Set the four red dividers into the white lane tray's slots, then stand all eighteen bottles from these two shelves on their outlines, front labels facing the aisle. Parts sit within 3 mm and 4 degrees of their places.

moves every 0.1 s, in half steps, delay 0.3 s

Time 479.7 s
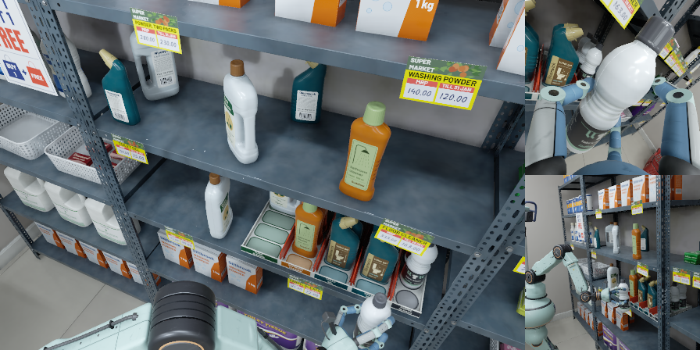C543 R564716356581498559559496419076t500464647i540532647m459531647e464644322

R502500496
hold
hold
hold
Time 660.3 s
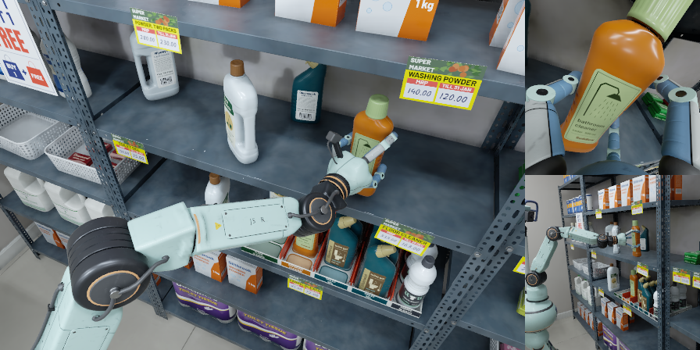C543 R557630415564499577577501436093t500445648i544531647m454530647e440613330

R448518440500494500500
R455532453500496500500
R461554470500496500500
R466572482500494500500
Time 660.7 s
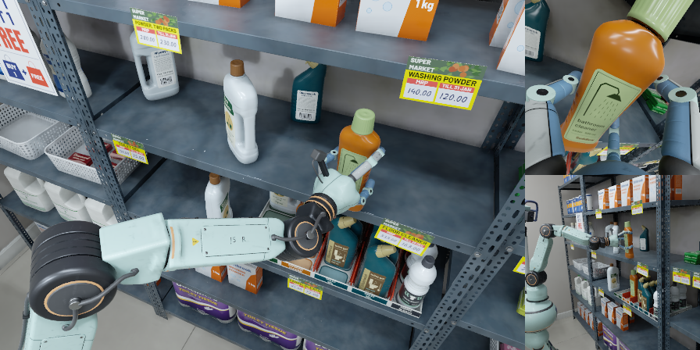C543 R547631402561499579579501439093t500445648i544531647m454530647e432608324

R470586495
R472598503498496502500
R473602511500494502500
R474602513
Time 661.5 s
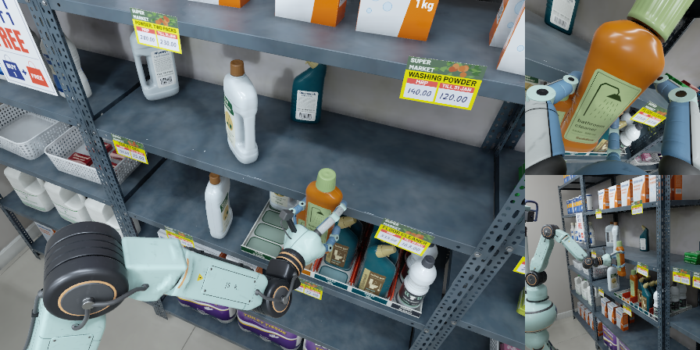C543 R532667399556499583583501444093t500445648i544531647m454530647e436609325

R478598520498496502500
R479596522498496502500
R485584527500496500500
R492572535500496500500
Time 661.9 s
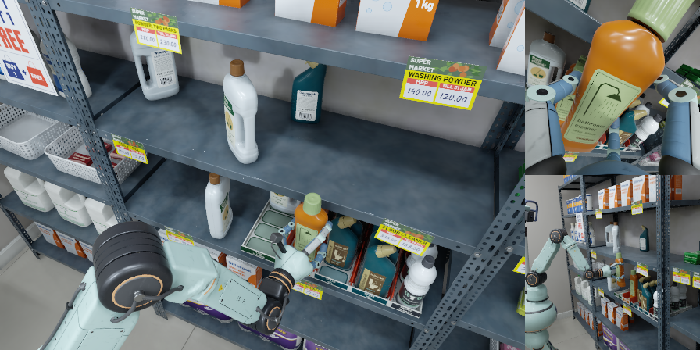C543 R527690402553499585585501447093t500445648i544531647m454530647e448618332

R499560550
R503550563500498500500
R507540565500498500500
R509534563500498500500
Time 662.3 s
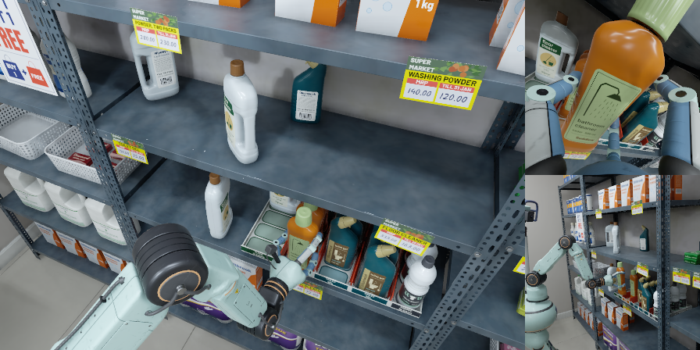C543 R525708410551499586586501449093t500445648i544531647m454530647e458629340

R509528549
R509524531
R506514515
hold
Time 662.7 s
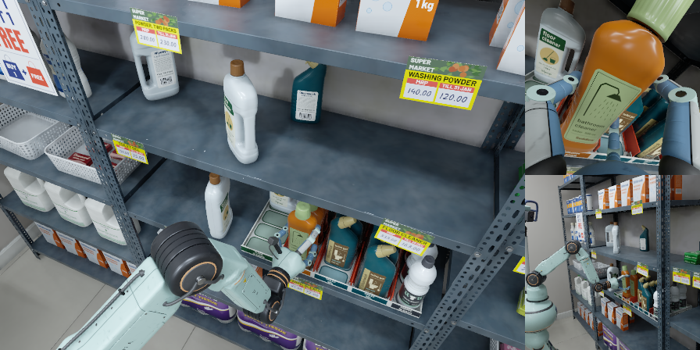C543 R527717424549499587587500451093t500445648i544531647m454530647e462640350

hold
R498496500
hold
hold
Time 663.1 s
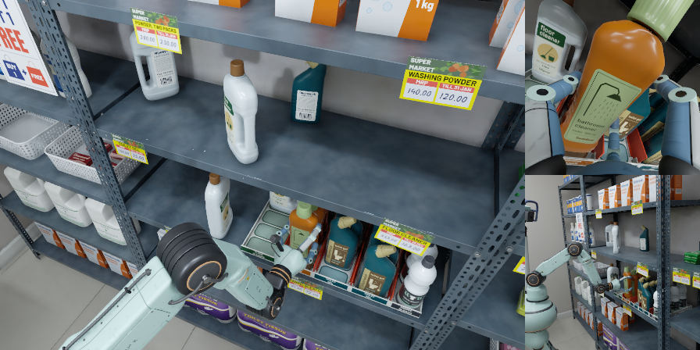C543 R528720427550499587587500450093t500445648i544531647m454530647e463644353

R500498498
hold
hold
hold
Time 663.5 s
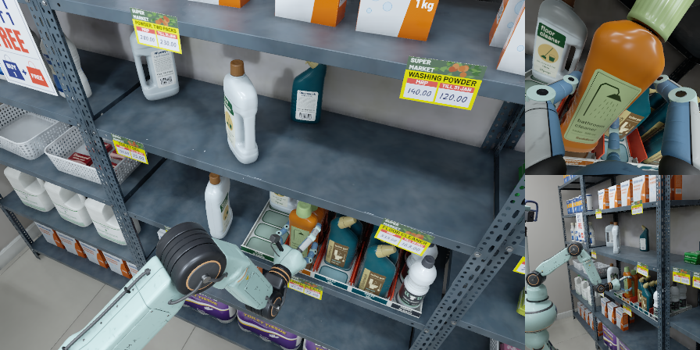C543 R528720427550499587587500450093t500445648i544531647m454530647e463644353

R500506500500498500500
R500516502
R500522502500498500500
R500520504
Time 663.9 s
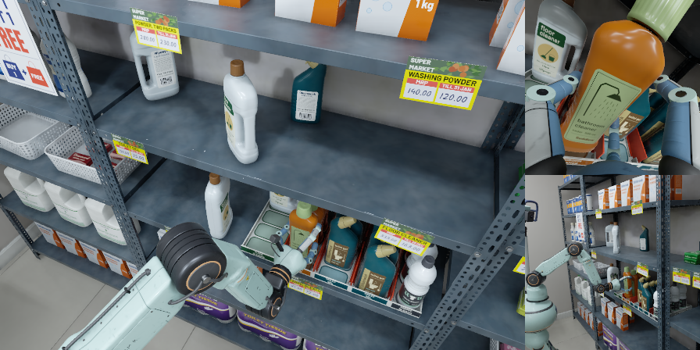C543 R528720427549499587587500451093t500445648i544531647m454530647e463644353

R500520502500498502500
R500518502
R500516500
R500512500
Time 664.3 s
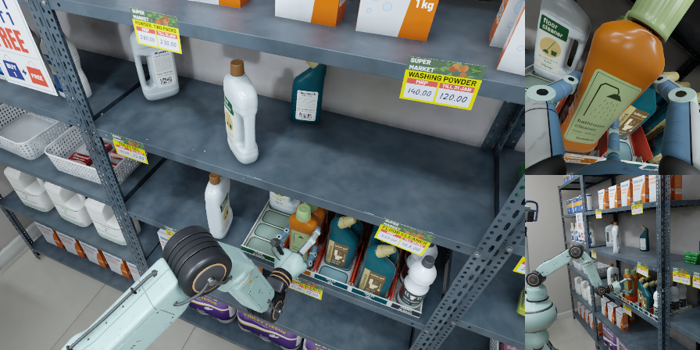C543 R528726428548499588588500452093t500445648i544531647m454530647e465648354

R500504500
hold
hold
hold
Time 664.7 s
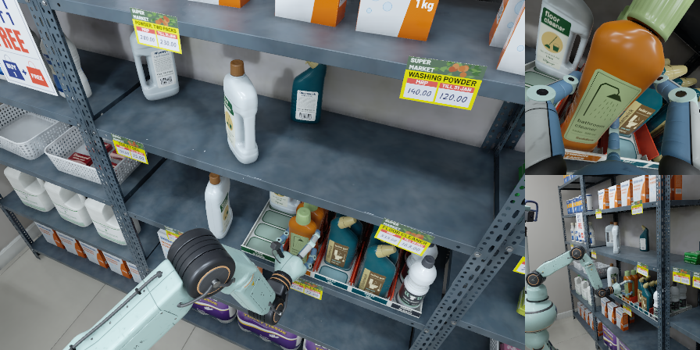C543 R528729428548500588588501452093t500445648i544531647m454530647e467651355

hold
hold
hold
Rt500484499i512507500m488507500
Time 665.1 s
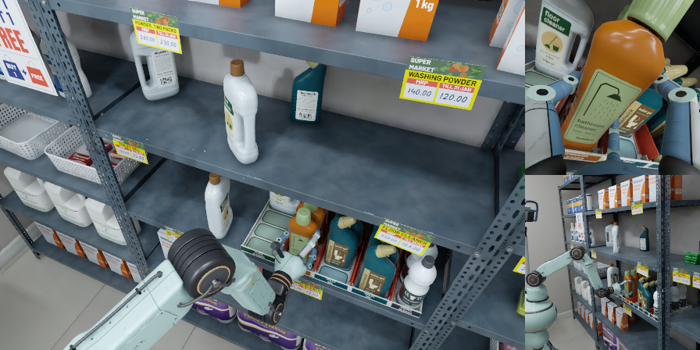C543 R528729428548499588588501452093t500445648i544531647m454530647e467651355

Rt500478496i517510498m485509498
Rt500472493i520511496m481511496
R498504500500500500500t500481495i520511494m486508497
R500504500t500495500i510503499m494502500
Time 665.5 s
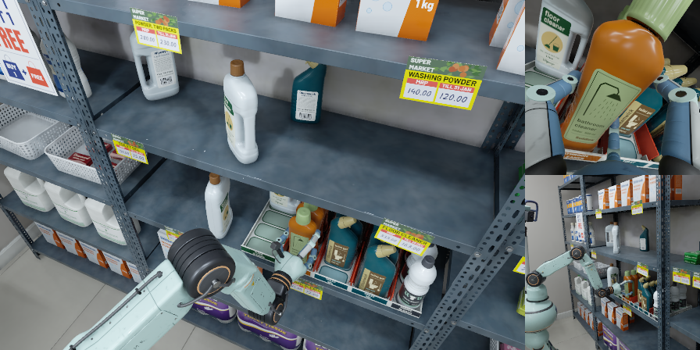C543 R528729428548499588588501452101t500440648i547533648m451532648e467651355

Rt500506504i501497502m500497502
Rt500511504i496493503
Ri495494502m502497501
hold
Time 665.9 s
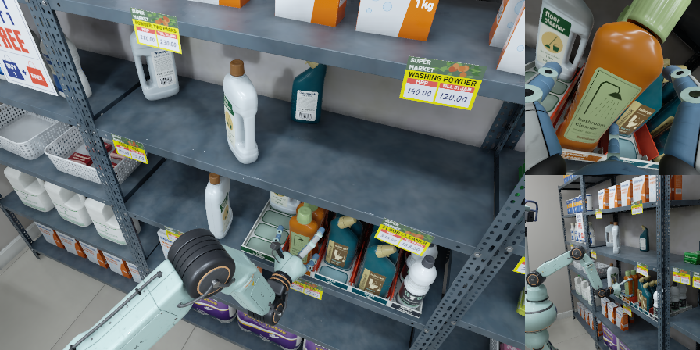C543 R528729428548499588588501452142t500418644i568544644m435541645e467651355

Rt500502500m500499500
Rm500499500
hold
R498498496
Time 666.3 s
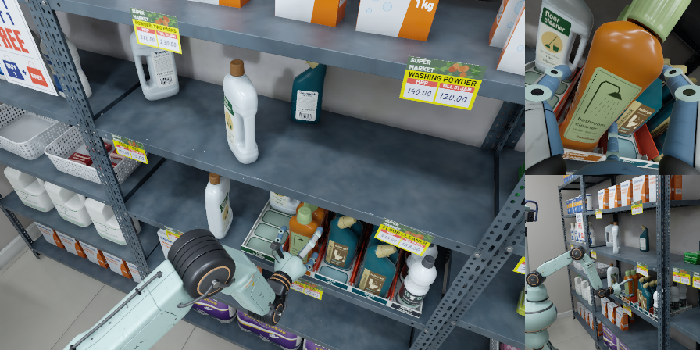C543 R528729428548499588588501452130t500428647i563537646m437537646e467651355

R496496479
R490492461
R483492454498500496500
R477494457497500494500
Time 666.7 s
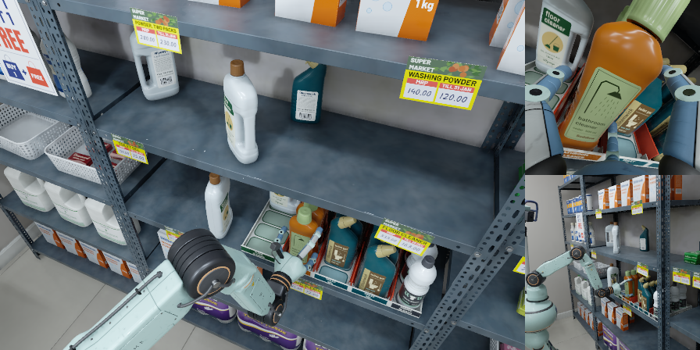C543 R528729427548499588588501452129t500429647i563537646m437537646e467651355

R477494469493500487500
R478488479490502479500
R477480485487504474500
R475472491483506472500
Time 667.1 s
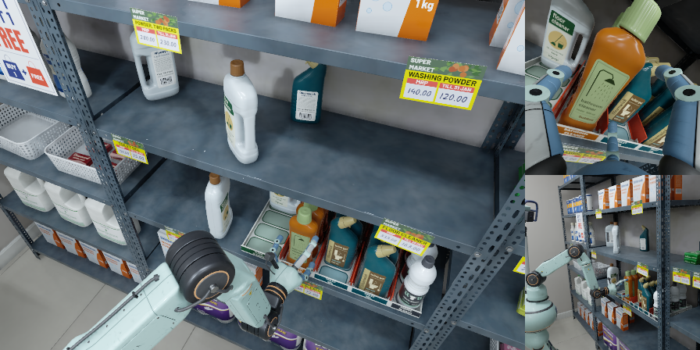C543 R524728417548499588588497452129t500429647i563537646m437537646e467647351

R470466497481506470500
R468462500481508468500
R468456502481508470500
R465454504481508470500
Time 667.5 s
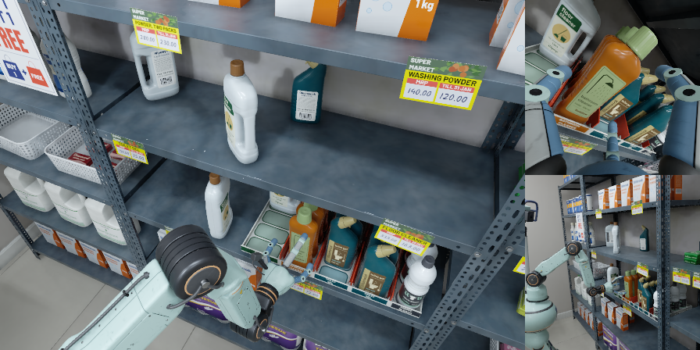C543 R519723415551499586583474451129t500429647i563537646m437537646e464642350

R465452506481510472500
R465450508481510472500
R463448508481510472500
R463450508481510472500
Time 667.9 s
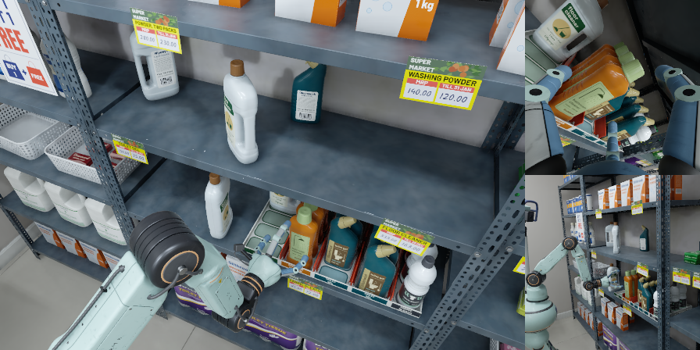C543 R511713415556499583571448452129t500429647i563537646m437537646e455632350

R463448510479510474500
R463448510479510474500
R463446508479510474500
R463448508477510475500
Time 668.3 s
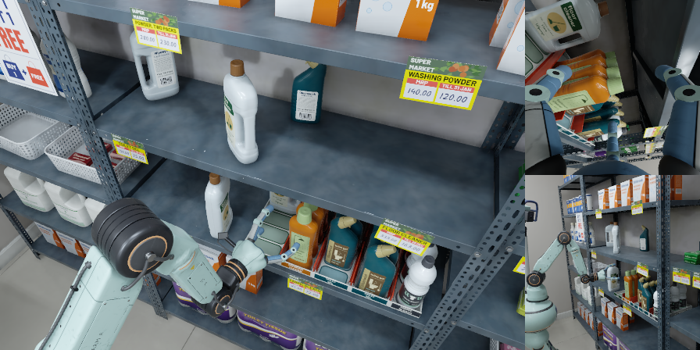C543 R503702417562499578553427457129t500429647i563537646m437537646e443623349

R463448510477510475500
R463450510477510475500
R464450512477510475500
R466452512475510475500
